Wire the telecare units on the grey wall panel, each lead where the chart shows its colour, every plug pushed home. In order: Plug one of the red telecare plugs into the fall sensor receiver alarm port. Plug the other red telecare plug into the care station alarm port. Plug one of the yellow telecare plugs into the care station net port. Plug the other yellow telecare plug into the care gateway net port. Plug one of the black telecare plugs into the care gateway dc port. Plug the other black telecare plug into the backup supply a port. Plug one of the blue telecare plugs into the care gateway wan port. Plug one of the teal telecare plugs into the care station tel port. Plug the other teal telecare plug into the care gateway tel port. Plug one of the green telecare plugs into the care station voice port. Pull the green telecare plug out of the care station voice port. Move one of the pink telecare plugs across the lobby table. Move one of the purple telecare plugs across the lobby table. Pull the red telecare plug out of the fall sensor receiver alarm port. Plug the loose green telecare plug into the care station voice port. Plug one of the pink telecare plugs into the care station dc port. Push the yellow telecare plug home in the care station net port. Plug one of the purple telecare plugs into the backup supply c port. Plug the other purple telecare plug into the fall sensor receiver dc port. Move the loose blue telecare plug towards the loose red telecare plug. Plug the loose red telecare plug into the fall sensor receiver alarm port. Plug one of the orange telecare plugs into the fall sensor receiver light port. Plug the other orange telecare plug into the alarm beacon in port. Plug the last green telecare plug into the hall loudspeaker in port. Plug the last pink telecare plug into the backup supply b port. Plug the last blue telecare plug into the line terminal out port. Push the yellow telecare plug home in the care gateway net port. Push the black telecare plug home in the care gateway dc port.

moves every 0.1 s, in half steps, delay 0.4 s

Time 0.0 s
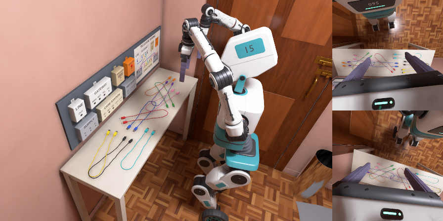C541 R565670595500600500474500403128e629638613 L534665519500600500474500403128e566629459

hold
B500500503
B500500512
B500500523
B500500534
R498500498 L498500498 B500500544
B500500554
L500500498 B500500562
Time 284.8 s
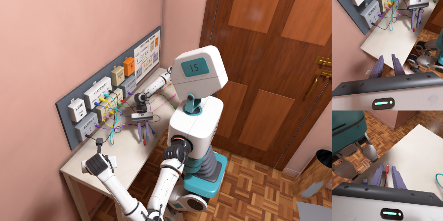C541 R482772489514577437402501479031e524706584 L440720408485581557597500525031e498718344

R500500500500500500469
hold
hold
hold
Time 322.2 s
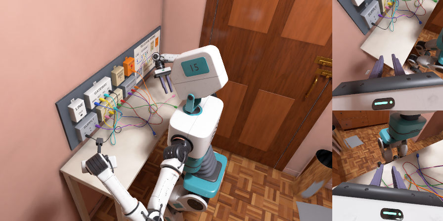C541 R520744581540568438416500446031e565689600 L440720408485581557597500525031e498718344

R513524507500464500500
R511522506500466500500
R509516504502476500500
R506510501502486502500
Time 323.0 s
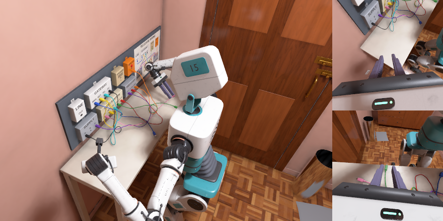C541 R526754584564570467453500412031e554687597 L440720408485581557597500525031e498718344

hold
R516508493500504500500
R531520486500508500500
R540540483500508500500e541530518
R538554483500508500500
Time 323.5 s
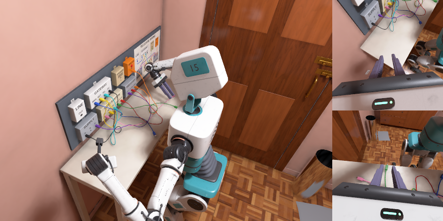C541 R525754584564570467455500411031e554687597 L440720408485581557597500525031e498718344

R525562488
R511560496
R502546498e497524504
R500526500e497522504
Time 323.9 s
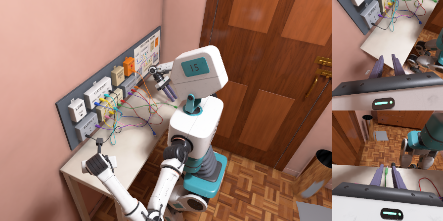C541 R532761581562570464450500413031e560690600 L440720408485581557597500525031e498718344

R500512500
hold
hold
R498498500500500500469
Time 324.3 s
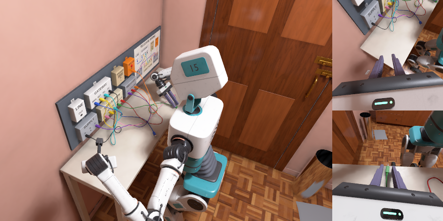C541 R535773580562569463449500414031e562697601 L440720408485581557597500525031e498718344

hold
R500500500
hold
hold
hold
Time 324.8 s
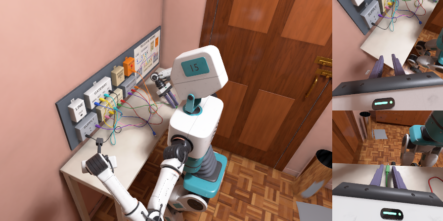C541 R534773580562570463449500414031e562698602 L440720408485581557597500525031e498718344

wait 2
R500488500
R500474500
R496458499500504500500
R493448497500508498500
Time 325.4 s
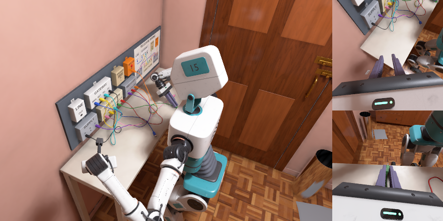C541 R535773580562570463449500414012e562698602 L440720408485581557597500525031e498718344

R485454495500518498500
R475462491500528500500
R472470489498532500500
R468476488500536500500
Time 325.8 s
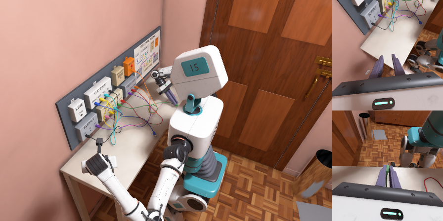C541 R534765579561570462447500415012e564695601 L440720408485581557597500525031e498718344

R466478487500538500500e510492500
R466476487500536500500
R466476487500536500500
R466478487500538500500
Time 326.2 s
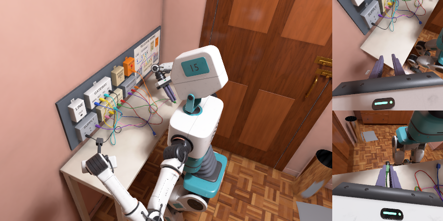C541 R528758577550570449428501431012e566694602 L440720408485581557597500525031e498718344

R466478487500538502500
R466476487500538502500
R466476487500536500500
R465476489498536500500
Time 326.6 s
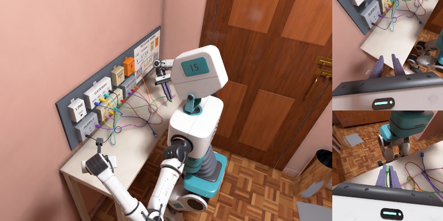C541 R520752574534570437411501454012e570693602 L440720408485581557597500525031e498718344

R465476489498538500500
R467478490500538500500
R466476487500536502500
R465476489500536502500
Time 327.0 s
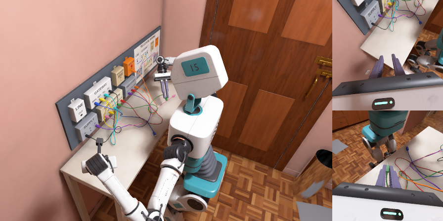C541 R513748572517570430403500477012e574694602 L440720408485581557597500525031e498718344

R465478489500538500500
R465478489500538500500
R467476490500536500500
R467476492500536500500
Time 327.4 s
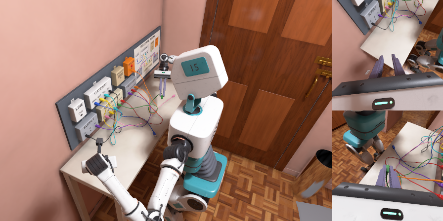C541 R505742569496570428400500505012e581695602 L440720408485581557597500525031e498718344

R465476491500538500500
R465476491500538502500
R467476492500538502500
R467476492500536500500
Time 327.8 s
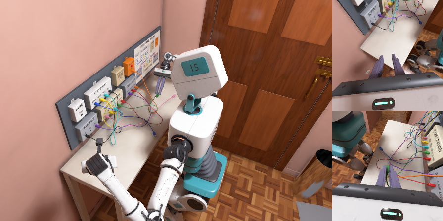C541 R497737567474570433407501537012e589697601 L440720408485581557597500525031e498718344

R467478490500536500500
R465478489500538500500
R467476492500538502500
R467476492500536500500
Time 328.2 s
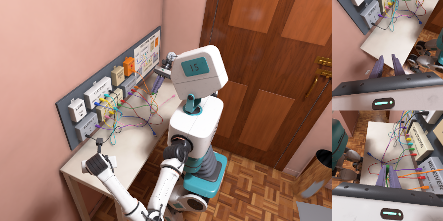C541 R490732565458570442419500559012e593698600 L440720408485581557597500525031e498718344

R467476492500536500500
R467476492500538500500e492476499
R467476492500538502500e489466496
R467478492500538502500
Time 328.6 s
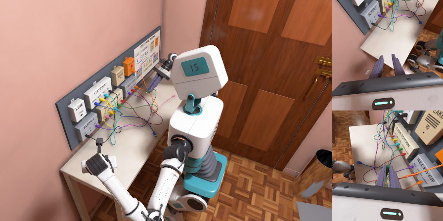C541 R483727563443570457439500579012e594698600 L440720408485581557597500525031e498718344

R467478492498538500500
R469478492498538500500
R469476492500536500500
R469476492500536500500
